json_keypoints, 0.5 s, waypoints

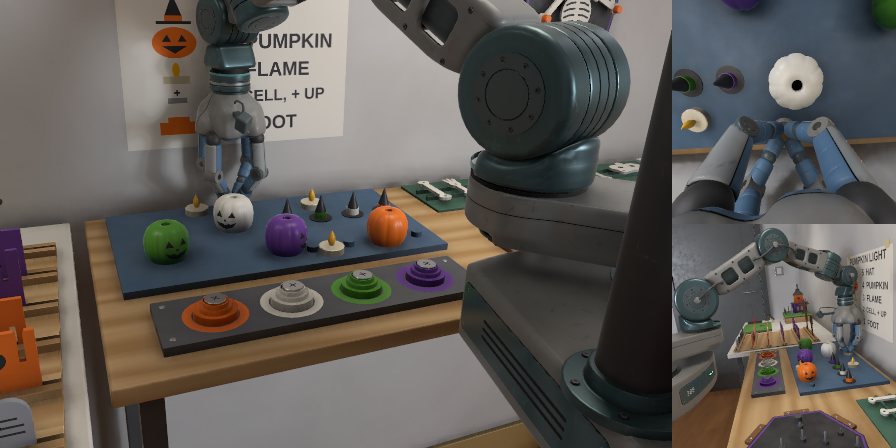R 585 389 39, 0 0 -100, 61 79 0, 8, tips 0 -13 157, 13 0 158, 0 14 158, -13 0 158. Camera -353 440 377, 90 -21 -38, -21 -98 4
{"arm": {"points": [585.6, 388.4, 159.3, 576.6, 377.4, 39.3, 594.0, 399.7, 39.3], "thumb": [0.0, -13.1, 157.5], "index": [12.8, 0.0, 158.1], "middle": [0.0, 14.3, 157.9], "ring": [-12.9, 0.0, 158.1]}}

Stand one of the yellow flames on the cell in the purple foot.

{"arm": {"points": [585.6, 388.4, 158.8, 579.1, 380.6, 38.8, 591.4, 396.4, 38.8], "thumb": [0.0, 0.8, 150.9], "index": [-6.3, 0.0, 146.7], "middle": [0.0, -5.6, 147.2], "ring": [5.3, 0.0, 147.6]}}
